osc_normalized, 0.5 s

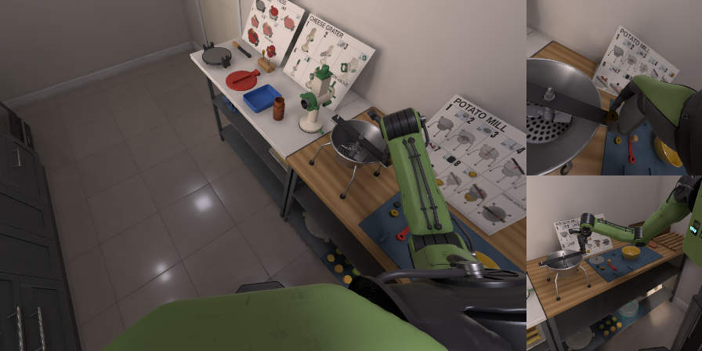R 487 -454 1072, 1 0 -100, 27 -96 0, 12, tips 11 26 124, 18 61 125, 7 44 70, -10 41 61. Base. Camera 118 -8 1633, 52 -5 -85, -10 -99 0

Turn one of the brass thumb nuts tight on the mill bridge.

[0.000, 0.000, 0.000, 0.000, 0.000, 0.000, 0.62, -0.040, -0.090, 0.017, 0.010, 0.089, 0.018, 0.000, 0.000, 0.000, 0.000, 0.000, 0.000, 0.000, 0.000, 0.000]
